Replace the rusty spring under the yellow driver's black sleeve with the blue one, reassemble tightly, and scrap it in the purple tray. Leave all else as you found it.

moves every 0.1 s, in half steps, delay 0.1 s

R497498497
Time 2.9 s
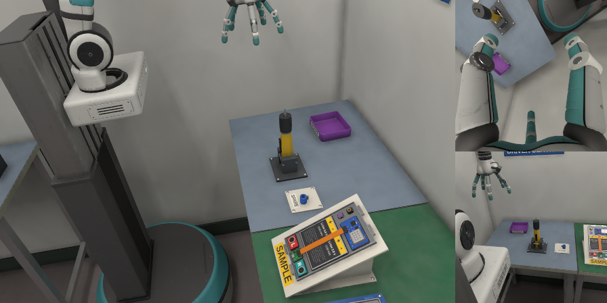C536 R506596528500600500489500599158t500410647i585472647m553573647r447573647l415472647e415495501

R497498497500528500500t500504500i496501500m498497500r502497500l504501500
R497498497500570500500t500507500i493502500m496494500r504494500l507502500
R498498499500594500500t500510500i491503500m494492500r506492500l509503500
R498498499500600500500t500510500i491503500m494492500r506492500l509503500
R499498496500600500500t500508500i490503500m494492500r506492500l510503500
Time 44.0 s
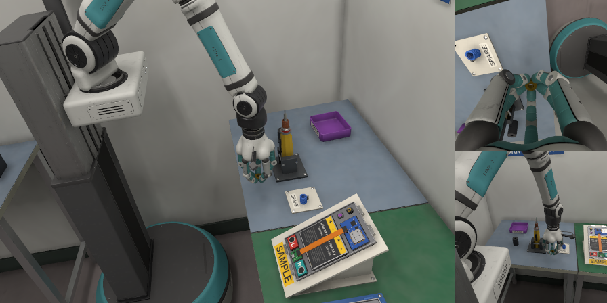C536 R500678449500600501449499586016t500484646i515495647m510513647r491514646l485495647e455523468

R498564499498508501500
R496540501500508500500
R498522501499506498500t500509495i484506491m491487491r507486491l516507490
R498508501
hold
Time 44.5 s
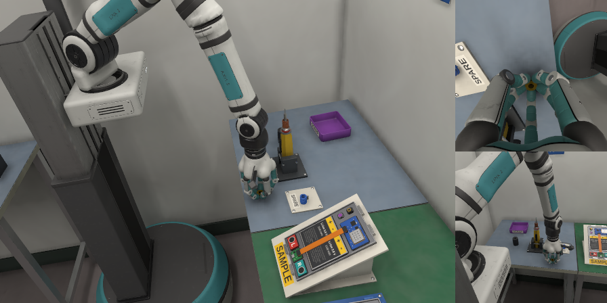C536 R500691449500600500455500589016t500484646i515495647m510513647r490514646l485495647e463535465

R498502501
hold
R498498501
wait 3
Rt500508496i486505492m492489493r506489493l514505492
Rt500503498i494502497m496495497r503495497l506502497
R498500501t500499500i501500500m501500500r500501500l500501500
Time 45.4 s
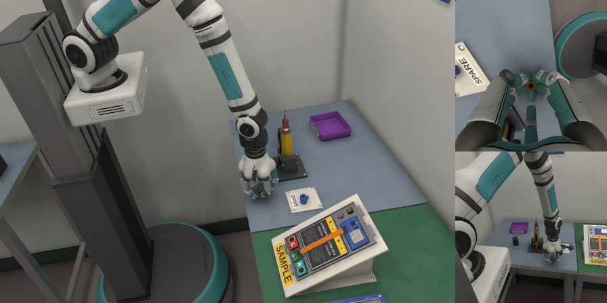C536 R500691449500600500455500589016t500484646i515495647m510513647r490514646l485495647e463535465

Rm501500500l499500500
Ri501500500m501500500r500500499
Rt500499500i501500500m501501500r499500500l499500500
Rt500498500i502499500m501502500r499501500l498500500
Rt500493500i507498500m504506500r496505500l493498500
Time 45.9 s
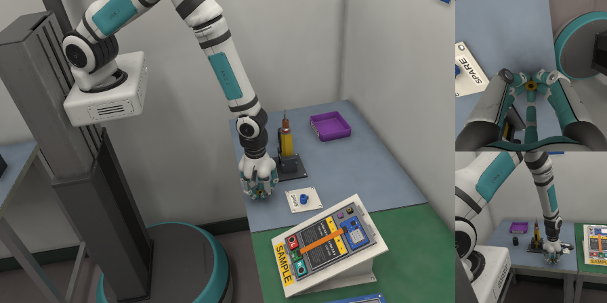C536 R500691449500600500455500589020t500482646i516495647m511514647r489516646l483494647e463535465

Ri510497499m505508499r496505500l491497499
Ri510497499m505508499l491497499
Ri505498500m503504500r499501500l495498500
Ri500500501m500500501r499501500l500500501
Rt500501500i498501500m499499500r501498500l502501500
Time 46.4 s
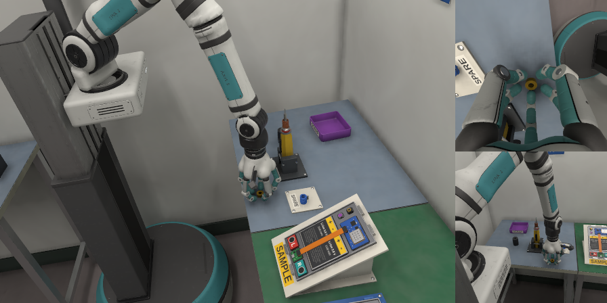C536 R499691449500600500455500589035t500476646i526492646m516522646r486520646l474492646e463535465

Rt500505498i493502497m496494497r504494497l507502497
Rt500499500i498500500m499499500r500501500l501501500
Rt500498501i500500501l500500501
R498496501
hold
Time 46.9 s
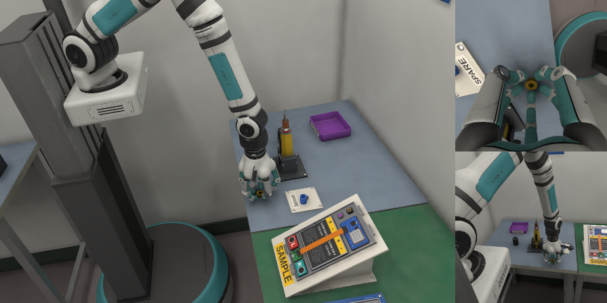C536 R500691449500600500455500589032t500476646i523492646m514520646r487519646l477493646e463535465

R498494501r499500501
R498472501500502500500
R498444499500504500500
R500416500500506500500
R501398502500508500500
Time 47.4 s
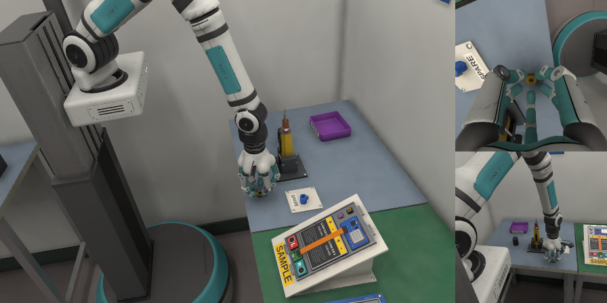C536 R499685449500600500457500590034t500475647i524492647m515520647r485520647l476492647e460530466

R504392505500510500500
R505392509501510502500
R508392512502508501500
R513392515502508499500
R519396522500508500500
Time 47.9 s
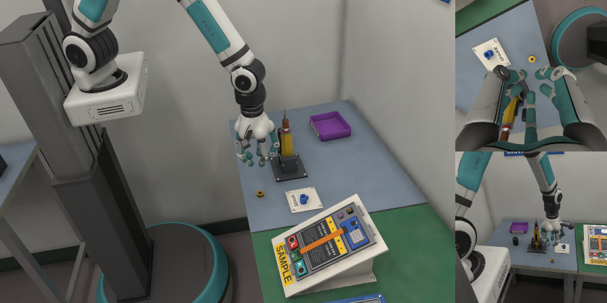C536 R501656451500600500464500593034t500475647i524492647m515520647r485520647l476492647e445511474

R523400529500508500500
R532406539501510502500
R543416548501510502500
R553436562500508500500
R559458571502508499500
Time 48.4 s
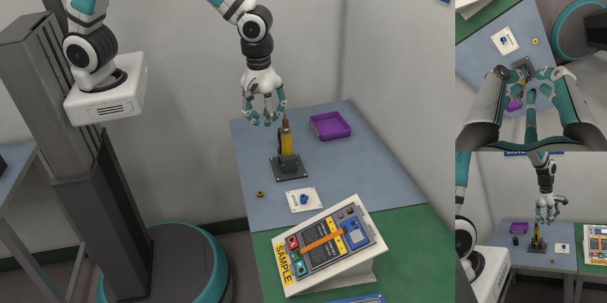C536 R509629460500600499473501596034t500475647i524492647m515520647r485520647l476492647e433502483

R557488569502510499500
R550518559500510500500
R531544537500508500500
R513564515502508499500
R503570503502508499500
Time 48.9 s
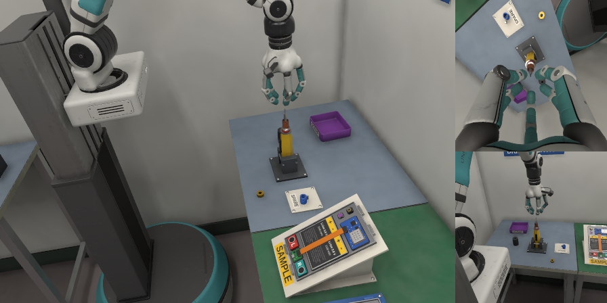C536 R523629477499600499481501598034t500475647i524492647m515520647r485520647l476492647e442507488

R499566498501508498500t500502500i499500500m500499500r501499500l501500500
R498558499499508498500t500505500i495502500m498496500r503496500l505501500
R496546499500506500500t500506500m497496500r504495500l505502500
R498528499t500506500i495502500m497496500r504495500l505502500
R498508499499502498500t500506500i494502500m497496500r504495500l505502500
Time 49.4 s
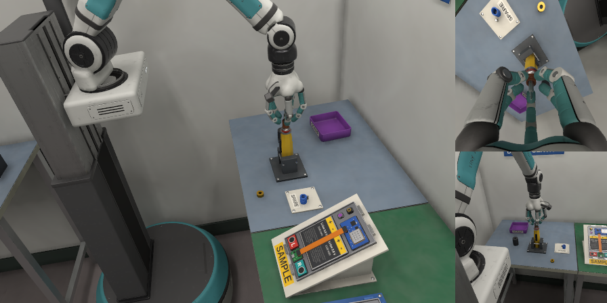C536 R524647477499600500488500599027t500479647i520493647m513518647r487517647l480493647e451514487

Rt500506500i494502500m497496500r504495500l505502500
Rt500506500i494502500m497496500r504495500l506502500
Rt500501499i498500499r501499498l506502499
R499500498t500505497i494502497m497496497r504494496l505501497
Rt500513492i483505489m490487490r511485489l515505490
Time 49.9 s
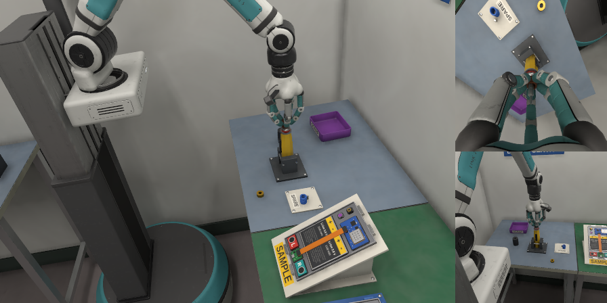C536 R524648477500600500489500599017t500485648i516495648m511514648r490514649l485495648e451514487

Rt500520488i474508482m484479483r517477482l524508483
R498496499t500523486i470509478m482476479r519474478l528509479
R498478499t500522486
R498454499500502500500r520475478
R498434499500504500500l526509480
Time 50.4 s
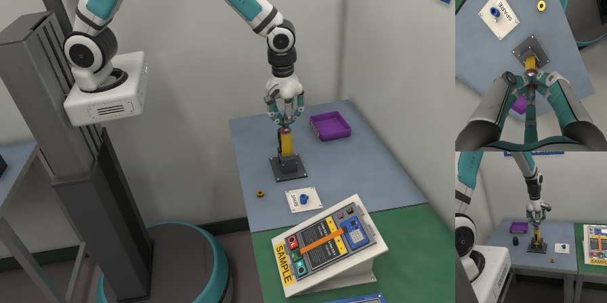C536 R524646477500600500489500599013t500487646i515497647m510513646r491511647l487496646e450513487

R498426501500506500500
R504418501500506500500
R515414500500506500500
R541434497500506500500
R566466498501506502500
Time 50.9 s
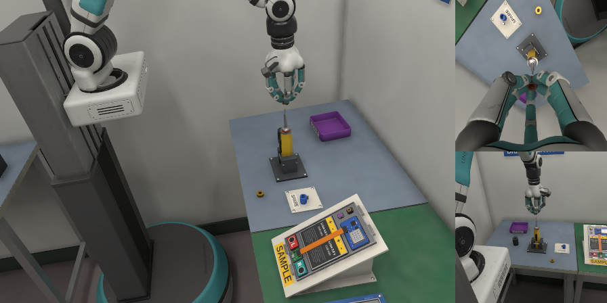C536 R526626477501600499494501600013t500487646i515497647m510513646r491511647l487496646e441506488

R584504497501506502500i470507478r521476478
R593530497502506499500
R582552498501506498500
R568570500499506498500
R554584499499506498500
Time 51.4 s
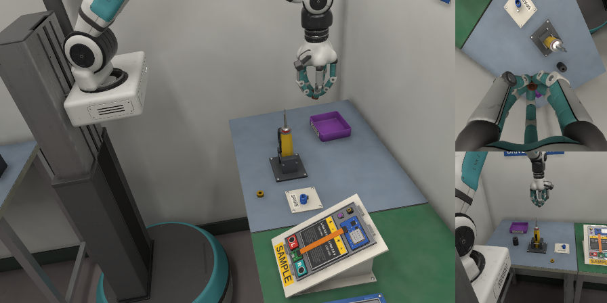C536 R548628477499600500500500600013t500487646i515496647m510513646r491512647l487496646e457520487

R541594499499506498500
R529598498499506498500
R523602500499506498500
R516602500501506498500m482476479r521477478l525510480
R510602499501506498500
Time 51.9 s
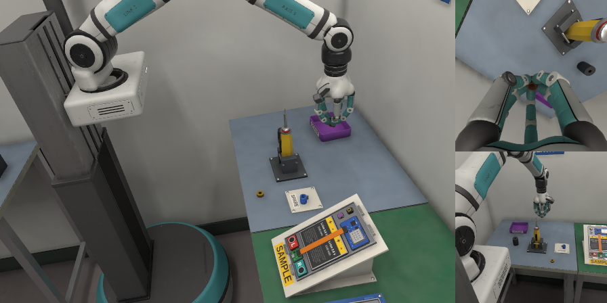C536 R559654477499600500506500600013t500487646i515496647m510513646r491512647l487496646e472540486

R506602498499506498500
R502600499499506498500
R500584500499506498500
R498564499499506498500i470507478l525508481
R498540499500506500500
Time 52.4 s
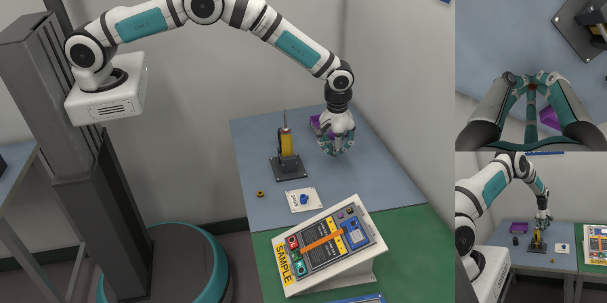C536 R562682477500600500512500599014t500487646i515496647m510513646r492512647l487497646e479560485

R498524499500504500500t500518489i473506482m484479483r518480482l522507485
R498510501t500508496i488503494m493491494r508491494l510503495
R498500501t500499500i500501500m500500501r500500501l500501500
Ri501500500m500501500r500501500l500500499
Rt500500499m500500499r500500499l500500499
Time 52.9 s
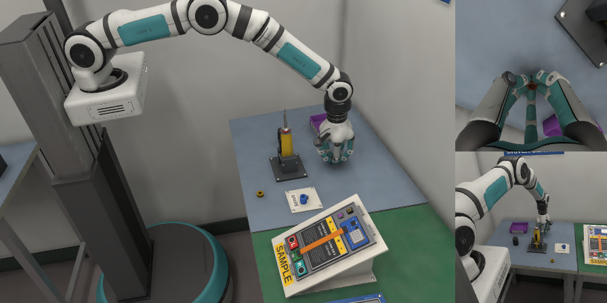C536 R561688477500600500515500599016t500485647i516496647m511513647r491513648l486496647e480565485

Rt500500499i500500499m500500499r500500499l500500499
Rt500498499i501499499m501501499r499501499l498500499
Rt500494499i505498499m503505499r496505499l494498499
Rt500491500i508497499m505508500r495507499l491497500
Rt500494501i506498500m503506501r496505500l493497501
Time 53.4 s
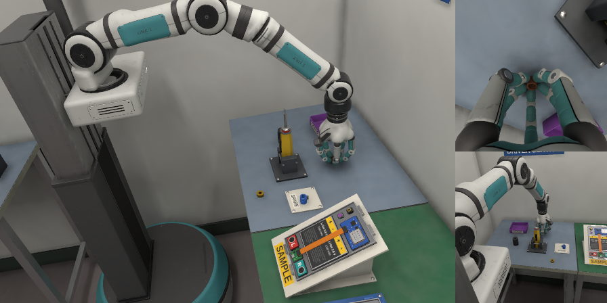C536 R561689477500600500515500599024t500480646i519494646m513517646r488516646l482495645e480565485

Ri502499500m501502500r498502500l497498501
Rm499499500
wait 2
R498472499500504500500
R495448497500506500500
R485450483500506500500
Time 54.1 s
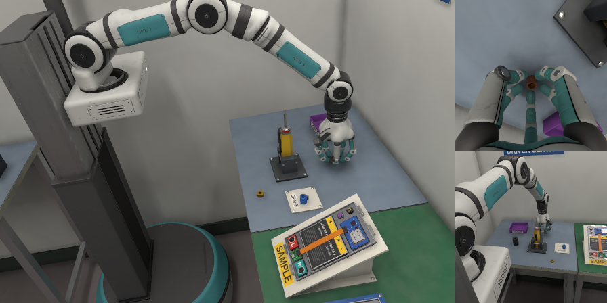C536 R562686477500600500516500599032t500476647i523493646m515520646r486519646l478492646e480563485

R472468466500508500500t500498499i502499500m501501500r499501500l498500500
R455480442500510500500t500495499i505498500m503504500r497504500l495499500
R440488421500510500500t500493499i506498500m504505500r496506500l493498500
R432494413500510500500t500495500
R432496413500510500500
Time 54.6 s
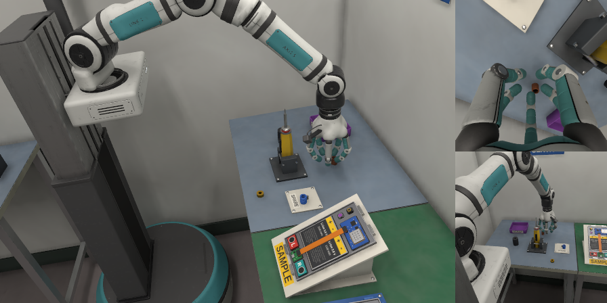C536 R552678465500600500524500597040t500471646i526492646m517523646r483522646l474491646e475550479

R432498413500508500500
R433500415500508500500
R442502425501510502500
R454502440501510502500
R469504463498510501500
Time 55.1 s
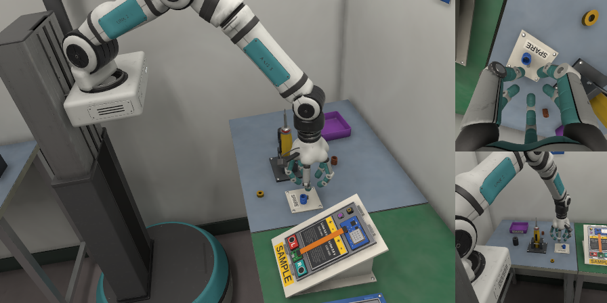C536 R534678441500600500532499595046t500469646i529491646m518525646r481525646l470490646e468542466

R482502480498510501500
R492502494500508500500
R498500499500506500500
R498500499
hold
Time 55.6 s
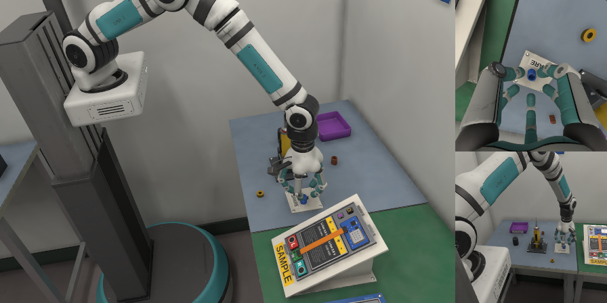C536 R530679436500600500540500592046t500469646i529491646m518525646r481525646l470490646e466542463

R498498501
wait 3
R499498502
R497498503
hold
hold
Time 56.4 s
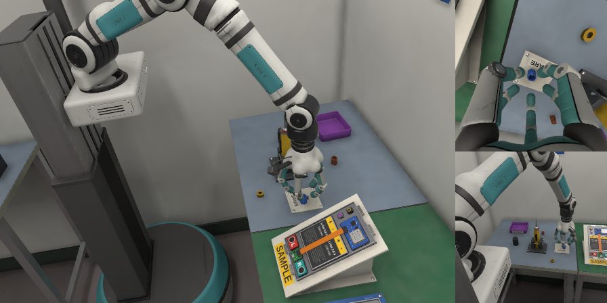C536 R530680436500600500540500592046t500469646i529491646m518525646r481525646l470490646e467542463

hold
R499514502t500503500i498501500m498498500r502498500l503501500
R497530505t500504500i496501500m497497500r503496500l504501500
R497532505t500504500m497497500l504501500
R499524502t500504500i496501500m497496500r503496500l504501500
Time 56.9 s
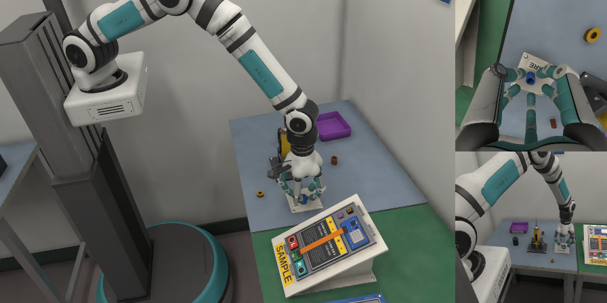C536 R530684436500600500540500592040t500472646i527491646m517523647r483523646l473491646e468544463

R498512501t500504500i496501500m497496500r503496500l504501500
Rt500504500i496501500m497496500r503496500l504502500
Rt500504500i496501500m497496500r503496500l504502500
R498498501t500504500i496501500m497496500r503496500l504502500
Rt500504500i496502500m497496500r503496500l505501500
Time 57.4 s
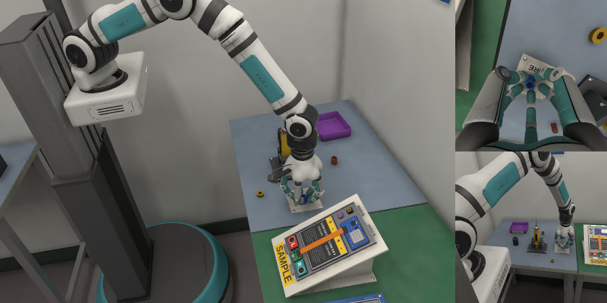C536 R530687436500600500540500592027t500478646i521493646m513517647r487518647l478493647e469546462

Rt500504500i496502500m497496500r503496500l505501500
Rt500504500i496502500m497496500r503496500l505501500
Rt500504500i495501500m497495500r503496500l505502500
Ri495501500m497495500r503495500l505502500
Rt500501500i499500500m498498499r501498499l502501499
